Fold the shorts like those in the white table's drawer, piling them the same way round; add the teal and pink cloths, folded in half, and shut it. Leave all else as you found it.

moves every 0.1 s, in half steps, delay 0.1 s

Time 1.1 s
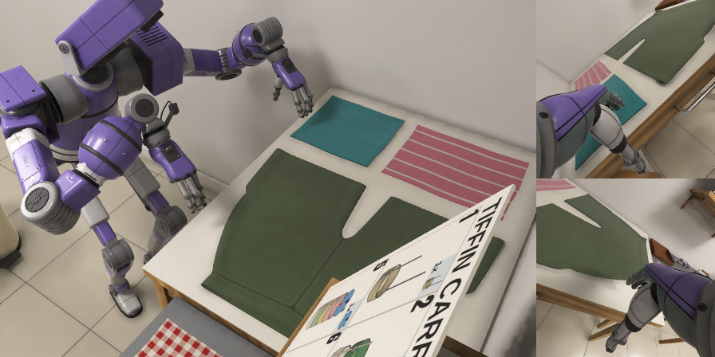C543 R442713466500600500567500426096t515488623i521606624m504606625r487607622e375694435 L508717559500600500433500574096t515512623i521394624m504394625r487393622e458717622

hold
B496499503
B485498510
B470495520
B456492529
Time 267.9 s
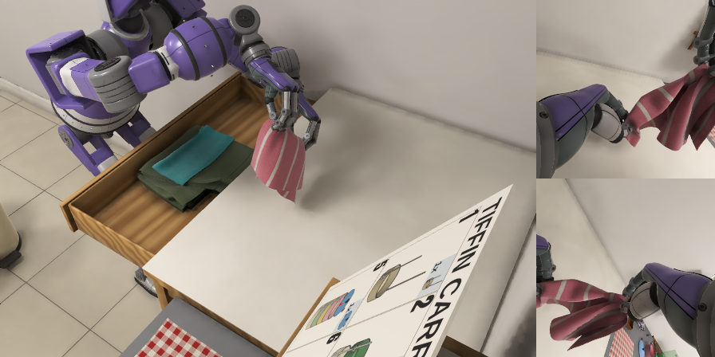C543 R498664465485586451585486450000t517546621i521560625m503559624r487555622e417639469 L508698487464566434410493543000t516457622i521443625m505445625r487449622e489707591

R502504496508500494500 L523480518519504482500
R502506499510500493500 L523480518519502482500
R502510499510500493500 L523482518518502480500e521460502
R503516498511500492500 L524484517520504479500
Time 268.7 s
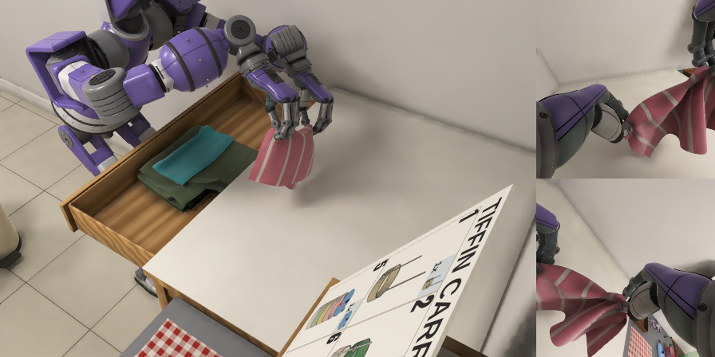C543 R500670465494593463584485448000t517546621i521560625m503559624r487555622e415643465 L519691496483589457412506548000t516457622i521443625m505445625r487449622e497692591

R504522499511498492500 L516486509517502483500
R502520499513500491500 L513488508516502484500
R502522499513500491500 L512488506516504484500
R502522499512500489500 L512488506516504484500
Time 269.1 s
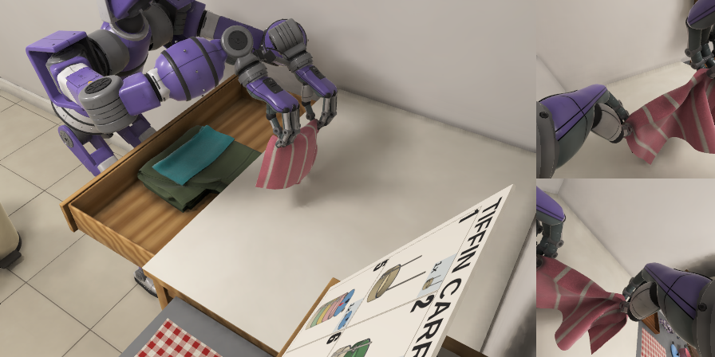C543 R501674465500596472583485447000t517546621i521560625m503559624r487555622e412646463 L523688498494595469414511550000t516457622i521443625m505445625r487449622e499686590

R502522499512500489500 L511488505516502484500
R503522498515500490500 L511488505516502484500
R504522499515500490500 L509488503516502484500
R503524500512500489500 L507490503514502485500
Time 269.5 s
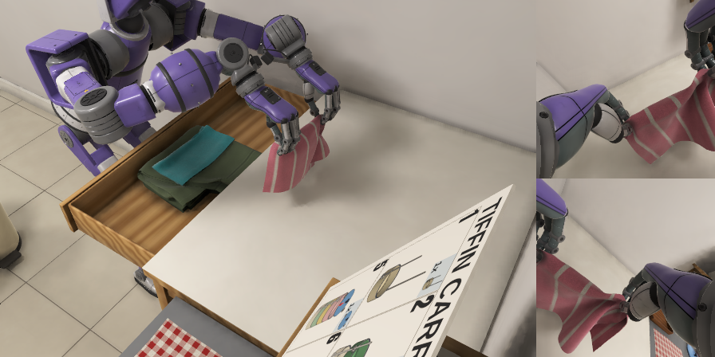C543 R501679465507598481582484445000t517546621i521560625m503559624r487555622e409651460 L525686500504598480417515553000t516457622i521443625m505445625r487449622e500682588

R502524499512500489500 L506490501514502485500
R502524499513500491500 L504492499515502487500
R502516499508500494500 L503496500510502490500
hold
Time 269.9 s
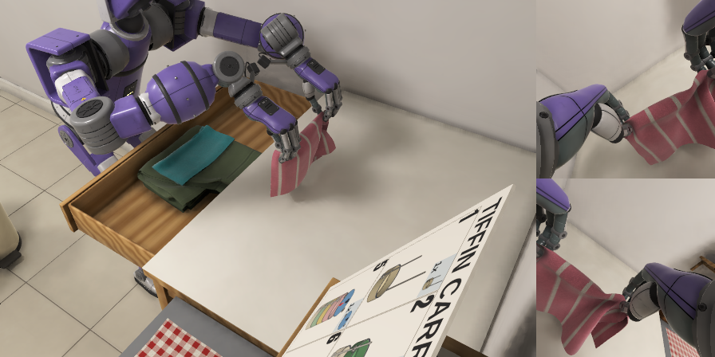C543 R502684465513599489581483444000t517546621i521560625m503559624r487555622e406656457 L527684500514599490419517556000t516457622i521443625m505445625r487449622e500678585

hold
L500498500
hold
hold
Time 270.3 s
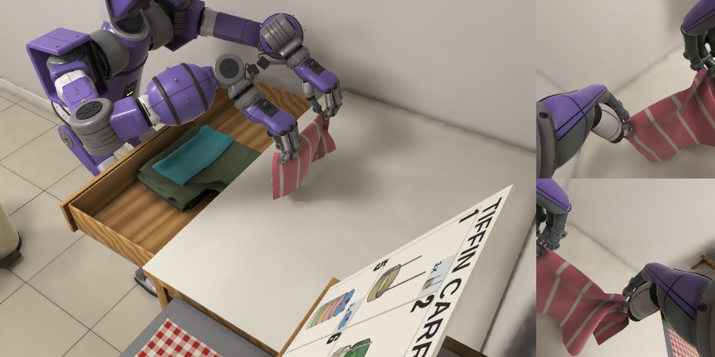C543 R502684465514598489581482444000t517546621i521560625m503559624r487555622e406657457 L527684500515598490419518556000t516457622i521443625m505445625r487449622e500678585

hold
hold
hold
hold
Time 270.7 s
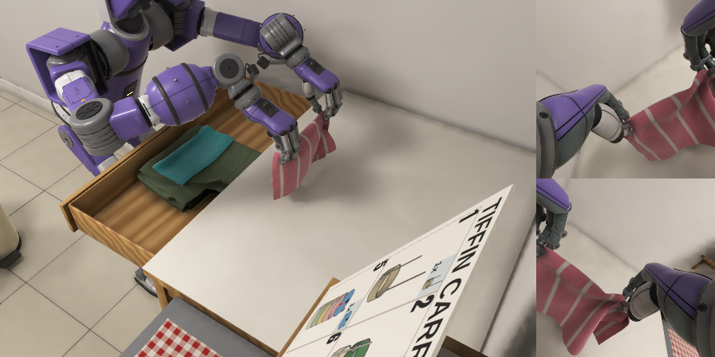C543 R502684465514598489581482444000t517546621i521560625m503559624r487555622e406657457 L527684500515598490419518556000t516457622i521443625m505445625r487449622e500678585

hold
hold
hold
hold
hold
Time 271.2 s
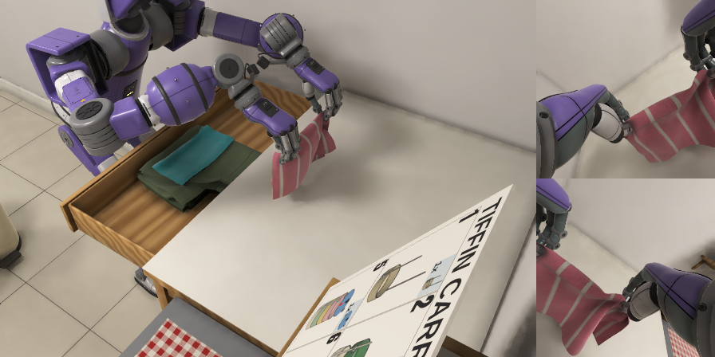C543 R502684465514598489581482444000t517546621i521560625m503559624r487555622e406657457 L527684500515598490419518556000t516457622i521443625m505445625r487449622e500678585

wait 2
R500500500493500505500
R500500500487500509500
R500498500482500513500
R499498498480500514500
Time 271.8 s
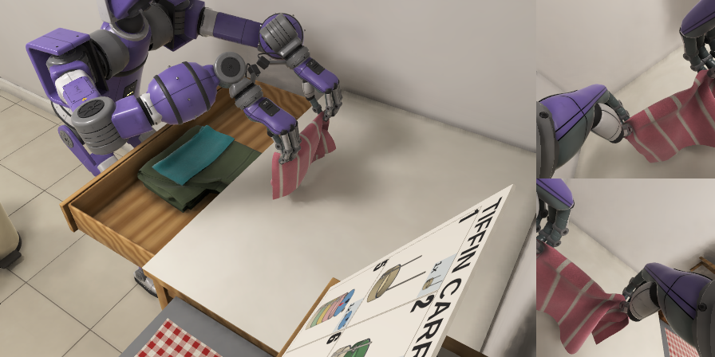C543 R502684465511598485581483445000t517546621i521560625m503559624r487555622e407656458 L527684500515598490419518556000t516457622i521443625m505445625r487449622e500678585

R499500498482500513500e518482512
R499502498482500513500
R499500498482500513500
R499500498484500511500 L500500500
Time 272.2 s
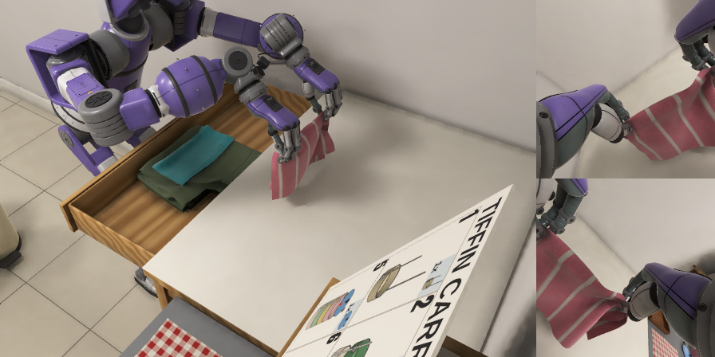C543 R501684464502596472583483447000t517546621i521560625m503559624r487555622e411653461 L527684500515598490419517556000t516457622i521443625m505445625r487449622e500678585

R499498498489500508500
R500500500
hold
hold
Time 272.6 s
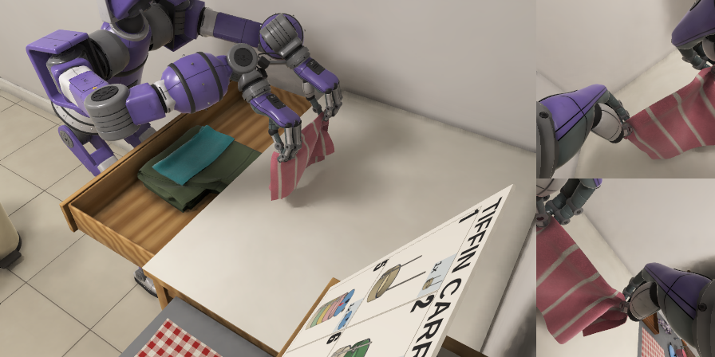C543 R501684464497593464584483448000t517546621i521560625m503559624r487555622e413651462 L527684500515598490419518556000t516457622i521443625m505445625r487449622e500678585

hold
hold
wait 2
R498500501508500494500 L500484500502500499500
R498500501516500489500 L500468500
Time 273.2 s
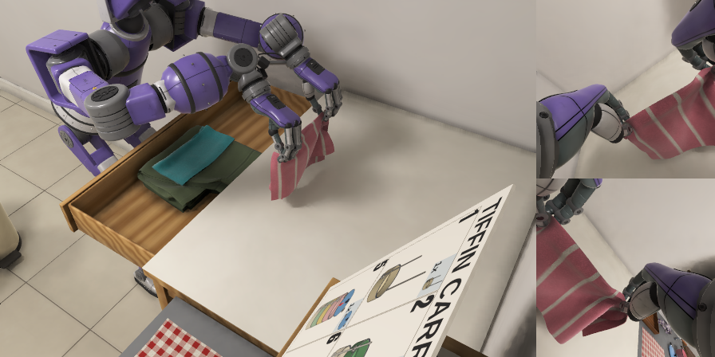C543 R501684464497594465584483448000t517546621i521560625m503559624r487555622e413651462 L527684500515598491419517556000t516457622i521443625m505445625r487449622e500678585

R500500500520500486500 L500460500503500498500
R500500500520500486500 L500462500505500497500
R501500502520500486500 L499462498507500495500
R500498500520500486500e478510486 L498464497508500494500
